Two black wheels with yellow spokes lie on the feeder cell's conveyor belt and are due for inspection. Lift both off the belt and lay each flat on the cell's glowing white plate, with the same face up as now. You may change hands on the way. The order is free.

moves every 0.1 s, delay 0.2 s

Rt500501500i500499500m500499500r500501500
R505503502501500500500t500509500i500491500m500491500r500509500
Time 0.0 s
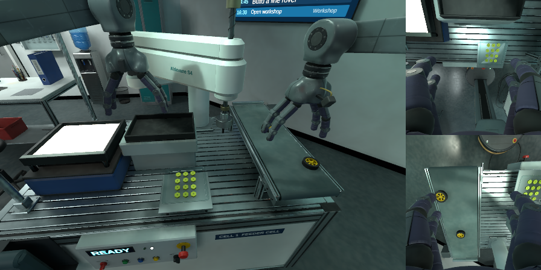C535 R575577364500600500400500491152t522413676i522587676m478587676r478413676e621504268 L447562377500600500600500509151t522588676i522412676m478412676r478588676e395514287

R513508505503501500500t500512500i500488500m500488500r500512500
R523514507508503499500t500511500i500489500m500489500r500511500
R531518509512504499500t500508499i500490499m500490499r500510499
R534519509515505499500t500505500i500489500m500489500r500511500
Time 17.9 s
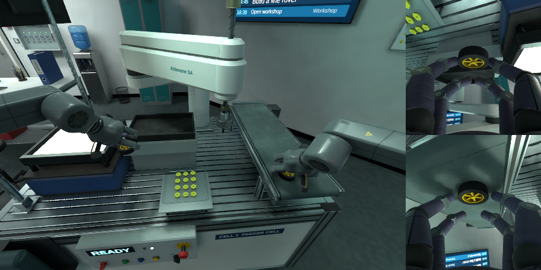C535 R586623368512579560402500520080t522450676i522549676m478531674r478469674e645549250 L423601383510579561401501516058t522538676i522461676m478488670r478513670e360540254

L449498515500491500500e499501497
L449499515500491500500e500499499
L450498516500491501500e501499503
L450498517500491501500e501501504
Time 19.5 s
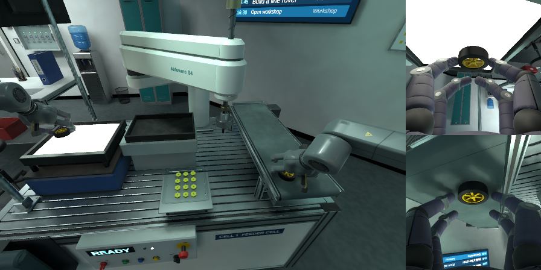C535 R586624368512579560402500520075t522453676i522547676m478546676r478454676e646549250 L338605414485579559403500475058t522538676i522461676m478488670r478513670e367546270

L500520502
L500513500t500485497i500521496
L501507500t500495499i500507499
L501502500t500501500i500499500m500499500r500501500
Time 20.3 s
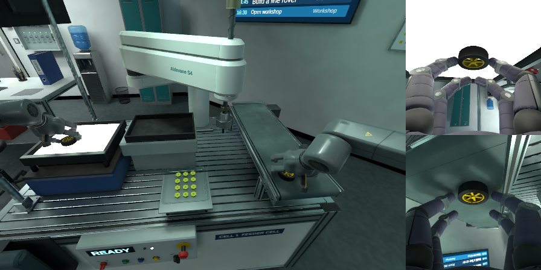C535 R586624368512579560402500520075t522453676i522547676m478546676r478454676e645549250 L337619417484579560403500475062t522540676i522459676m478487670r478513670e368552275

Lt500508500i500492500m500473505r500527505
Lt500503500i500497500m500475504r500525504
Lt500498500i500503500m500486502r500514502
Li500503500
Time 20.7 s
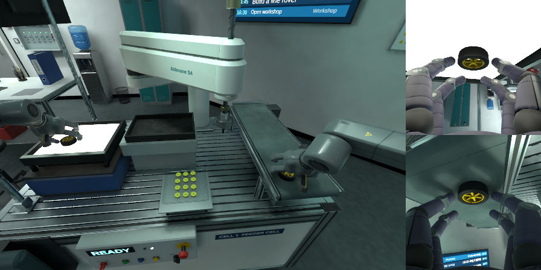C535 R586624368512579560402500520075t522453676i522547676m478546676r478454676e645549250 L337619417484579560403500475079t522549676i522451676m478468674r478532674e368552275

hold
hold
R500490498t500493500i500506500m500507500r500492500 L500490498t500507500i500494500m500492501r500508501e499493498
R500479497 L501478497e499486495
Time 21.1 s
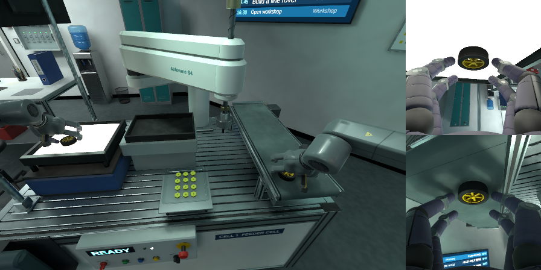C535 R586624368512579560402500520075t522453676i522547676m478546676r478454676e645549250 L337619417484579560403500475075t522547676i522453676m478455676r478545676e368552275

R499468493 L502465493m500493500r500507500e496485491
R499463490 L504461488e493487486
R502467489 L509466486e492487482
R507477488 L517478483500501500500e491490480
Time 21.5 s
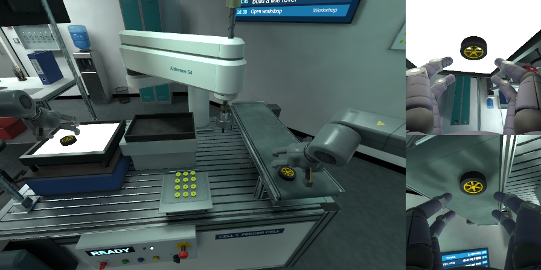C535 R585613366512579560402500520087t522446676i522552676m478553676r478447676e645543247 L337608415484579560403500475087t522554676i522447676m478447676r478553676e367548272

R522484490 L530487482500504500500e490492477
R537487491 L541493481499505500500
R546489492 L548495481499506500500
R550490492 L550497481499507499500
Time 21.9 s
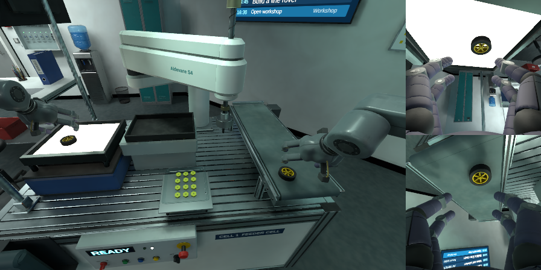C535 R592603362513579560402500520088t522446676i522553676m478553676r478447676e642529238 L348599407486578561402500478088t522554676i522447676m478447676r478553676e363543262

R551492493 L549499482500507499500
R551493494 L549501482500508500500
R551493495 L549501483499509500500
R551493495 L549501484499510499500e498499492
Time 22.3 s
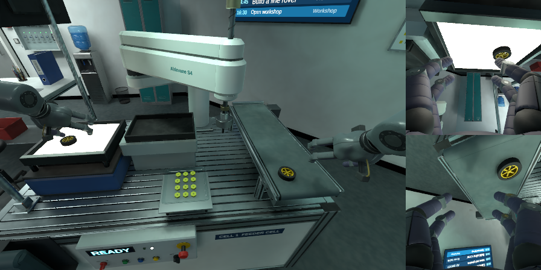C535 R614599358512579560402500520088t522446676i522553676m478553676r478447676e636519222 L369598399492578562401500488088t522554676i522447676m478447676r478553676e360543254

R549494495 L550501484499510499500
R546495495 L550501484499510499500
R535496496 L549501485500511500500
R523497497 L549501486500511500500
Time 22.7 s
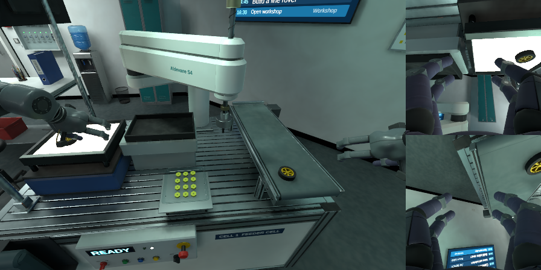C535 R636596356512579560402500520088t522446676i522553676m478553676r478447676e635520214 L391598392501579562400500502088t522554676i522447676m478447676r478553676e358543250

R511498499 L549502487499511499500e502496505
L550502488499512499500e503494507
L550501488500513500500e503494507
L550502488500512500500
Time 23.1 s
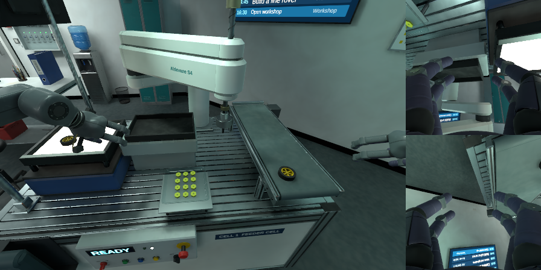C535 R644595355512579560402500520088t522446676i522553676m478553676r478447676e635522211 L414599385511579560402500519088t522554676i522447676m478447676r478553676e359543250

L551502489500512499500
L551502489500513499500
L550501490500513499500
L550502491500513500500e510491519
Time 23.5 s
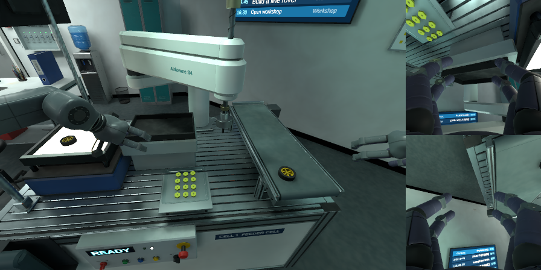C535 R644595355512579560402500520088t522446676i522553676m478553676r478447676e635522211 L437600380522579557407500537088t522554676i522447676m478447676r478553676e360540255

L550502492500513500500e512489521
L551502491500513499500
L551502491500513499500
L551502492500513500500
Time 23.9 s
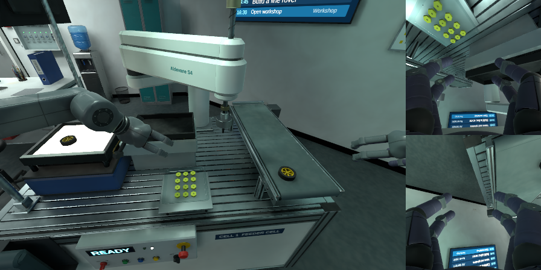C535 R644595355512579560402500520088t522446676i522553676m478553676r478447676e635522211 L459601376533579552416499554088t522554676i522447676m478447676r478553676e365537263

L551502493500512500500
L551502494500512499500e520495527
L551502494500512499500e522495527
L551502494500512499500e524497527
